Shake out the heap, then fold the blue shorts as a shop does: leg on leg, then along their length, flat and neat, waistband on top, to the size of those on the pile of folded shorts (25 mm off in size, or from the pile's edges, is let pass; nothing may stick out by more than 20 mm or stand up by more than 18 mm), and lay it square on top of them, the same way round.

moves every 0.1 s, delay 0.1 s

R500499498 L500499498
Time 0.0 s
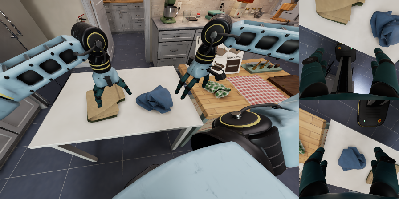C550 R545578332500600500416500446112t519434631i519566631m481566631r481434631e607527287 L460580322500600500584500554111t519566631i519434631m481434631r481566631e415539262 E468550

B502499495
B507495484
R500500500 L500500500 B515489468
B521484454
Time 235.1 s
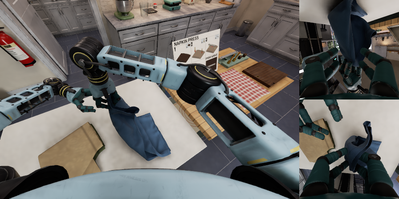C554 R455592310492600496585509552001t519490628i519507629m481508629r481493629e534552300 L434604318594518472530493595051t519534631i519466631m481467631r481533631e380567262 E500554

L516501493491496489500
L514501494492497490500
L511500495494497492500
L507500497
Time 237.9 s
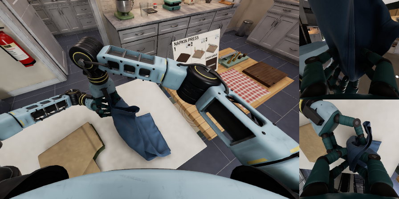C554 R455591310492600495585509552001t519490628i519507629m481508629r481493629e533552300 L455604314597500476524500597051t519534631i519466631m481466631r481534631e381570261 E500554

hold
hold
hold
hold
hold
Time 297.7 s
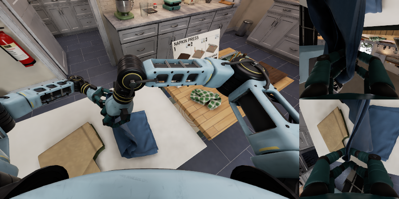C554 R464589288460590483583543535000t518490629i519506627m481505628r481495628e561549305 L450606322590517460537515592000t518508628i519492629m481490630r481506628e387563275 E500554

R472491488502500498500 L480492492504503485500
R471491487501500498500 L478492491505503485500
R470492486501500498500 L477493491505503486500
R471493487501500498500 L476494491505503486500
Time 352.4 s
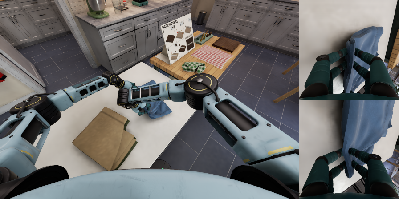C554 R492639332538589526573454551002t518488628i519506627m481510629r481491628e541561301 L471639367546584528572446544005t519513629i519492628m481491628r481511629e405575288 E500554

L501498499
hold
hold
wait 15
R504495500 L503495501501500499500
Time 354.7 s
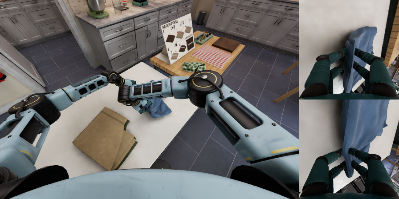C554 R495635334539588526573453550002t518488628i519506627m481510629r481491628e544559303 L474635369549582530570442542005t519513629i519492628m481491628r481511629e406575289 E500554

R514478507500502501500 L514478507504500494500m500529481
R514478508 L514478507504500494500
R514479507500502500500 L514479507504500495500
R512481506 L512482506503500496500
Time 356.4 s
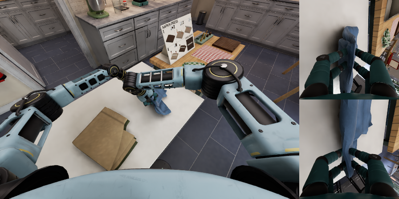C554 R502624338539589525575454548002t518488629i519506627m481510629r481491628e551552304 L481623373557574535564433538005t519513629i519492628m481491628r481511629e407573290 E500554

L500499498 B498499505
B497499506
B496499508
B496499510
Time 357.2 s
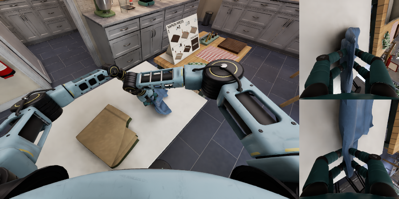C554 R502624338539589525575454548002t518488629i519506627m481510629r481491628e550552304 L481624373557574535564433538005t519513629i519492628m481491628r481511629e407573289 E500554

B493497517
B493497518
B493497519
Lm500529481 B492497521
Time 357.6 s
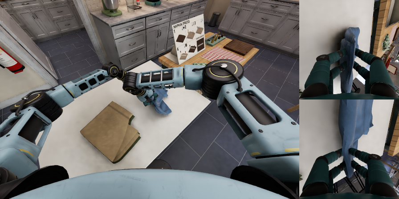C554 R502624338539589525575454548002t518488629i519506627m481510629r481491628e550552304 L481624373557574535564433538005t519513629i519492628m481491628r481511629e407573289 E500554

B491497522
B491496522
B491496522
B491496523
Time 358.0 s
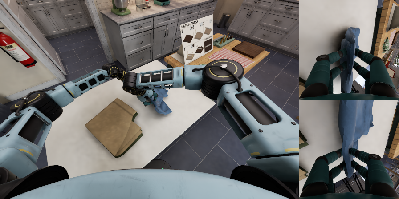C554 R502624338539589525575454548002t518488629i519506627m481510629r481490628e551552304 L481624373557574535564433538005t519513629i519492628m481491628r481511629e407573289 E500554

Rr500531480 B490496524
B490496524
R501499498 B490497524
L501498498500499500500 B491497525
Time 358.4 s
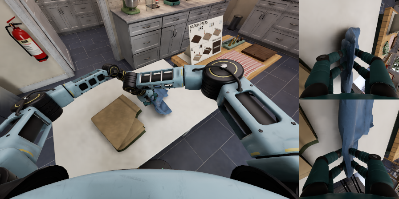C554 R502624338539589525575454548002t519488629i519506627m481510629r481491629e550552304 L481624373557574535564433538005t519513629i519492628m481491628r481511629e407573289 E500554

B491496525
B490496524
L501499499 B490496524
B490496524
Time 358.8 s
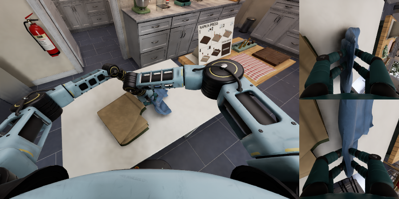C554 R502624338539589525575454548002t519488629i519506627m481510629r481491629e550552304 L481624373557574535563433539005t519513629i519492628m481491628r481511629e407573289 E500554

B491496524
B491497523
B491497522
B491497521
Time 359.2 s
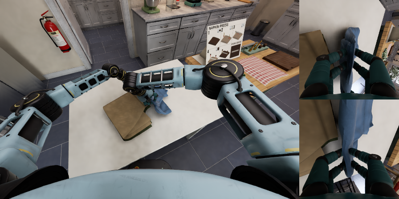C554 R502624338539589525575454547002t519488629i519506627m481509629r481491629e550552304 L481624373557574535563433539005t519513629i519492628m481491628r481511629e407573289 E500554

B492496520
B492497519
B493497518
Ri500473482 B493497517
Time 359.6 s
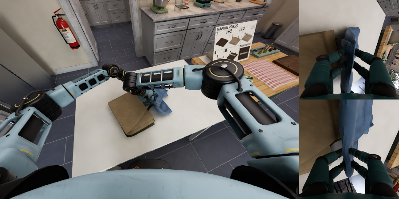C554 R502624338539589525575454547001t519488629i519506627m481509629r481490629e550552304 L480624373557574535563433539005t519513629i519492628m481491628r481511629e407573289 E500554

B494497516
B494498515
B495498513
B495498512
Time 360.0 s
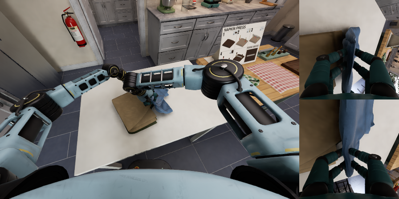C554 R502624338539589525575454547001t519488629i519506627m481509629r481490629e550552304 L481624373557574535563433539005t518513629i519492628m481491628r481511629e407573290 E500554

B496499510
B497499509
B497499507
B498499505
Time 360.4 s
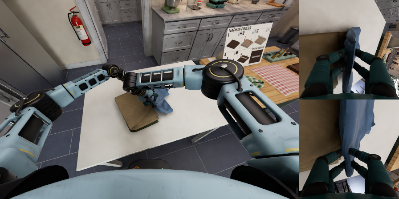C554 R502624338539589525575454547001t519488629i519506627m481509629r481490629e551552304 L481624373557574535563433539005t518513629i519492628m481491628r481511629e407573290 E500554

B499500503
hold
hold
hold
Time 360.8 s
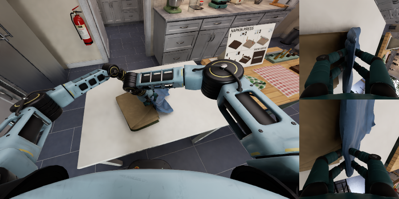C554 R502624338539589525575454547001t519488629i519506627m481509629r481490629e551552304 L481624373557574535563433539005t518513629i519492628m481491628r481511629e407573290 E500554

hold
hold
B499501500
B498503500
B496506500
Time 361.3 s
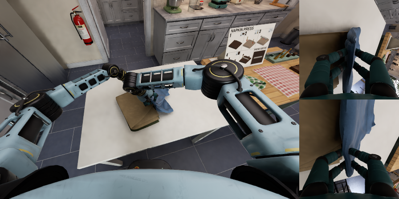C554 R502624338539589525575454548001t519488629i519506627m481509629r481490629e550552304 L480624373557574535563433539005t518513629i519492628m481491628r481511629e406573290 E500554

B494508500
B493509500
B492510500
B491511500
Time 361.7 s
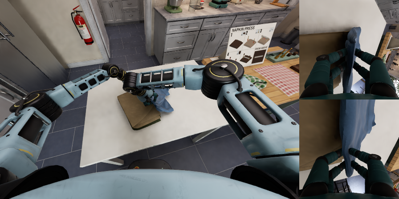C554 R502624338539589525575454547001t519488629i519506627m481509629r481490629e550552304 L481623373557574535563433539005t518513629i519492628m481491628r481511629e406573290 E500554

B491512500
B492512500
B492511500
B492510500
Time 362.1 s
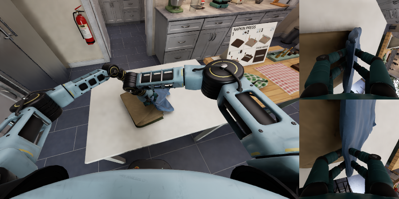C554 R502624338539589525575454547001t519488629i519506627m481509629r481490629e550552304 L481623373557574535563433539005t518513629i519492628m481491628r481511629e407573290 E500554

B493509500
B495507500
B496505500
B498503500
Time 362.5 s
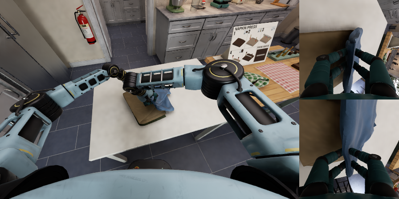C554 R502624338539589525575454547001t519488629i519506627m481509629r481490629e551552304 L481623373557574535563433539005t518513629i519492628m481491628r481511629e407573290 E500554

hold
hold
hold
hold
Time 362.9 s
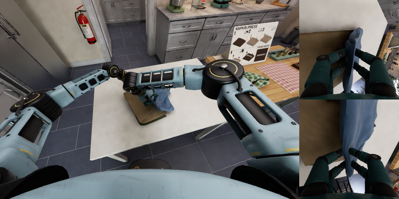C554 R502624338539589525575454547001t519488629i519506627m481509629r481490629e551552304 L481624373557574535563433539005t518513629i519492628m481491628r481511629e407573290 E500554

hold
hold
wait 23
R499502497 L498502497
R496505496 L496505496
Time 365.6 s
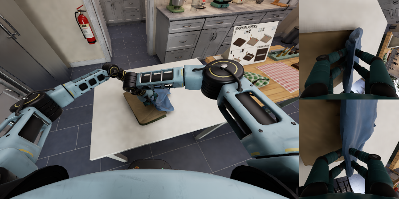C554 R502624338539589525575454547001t519488629i519506627m481509629r481490629e551552304 L480624373557574535563433539005t518513629i519492628m481491628r481511629e407573290 E500554

R493508494 L492508494
R490510493 L490511492
R489512492 L489512491
R489513491500500501500 L489512491
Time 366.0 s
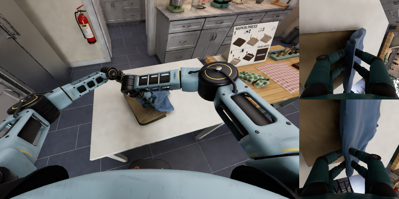C554 R499627336539589525575454547001t519488629i519506627m481509629r481490629e547554304 L477627371557574535563433539005t518513629i519492628m481491628r481511629e404575288 E500554

R488513491 L488513491
R488512491 L488513492499501500500
R488512491 L488512492
R489513491 L488512492499500501500
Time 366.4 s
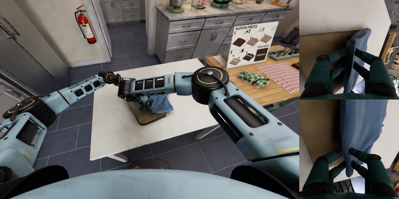C554 R494632334539589524575454547001t519488629i519506627m481509629r481490629e543558303 L473632369557574534564433539005t518513629i519492628m481491628r481511629e402577285 E500554

R489513491 L489512491
R489512491 L488512491499500502500
R488512491 L489512491499500502500
R488512492 L489511492499500502500
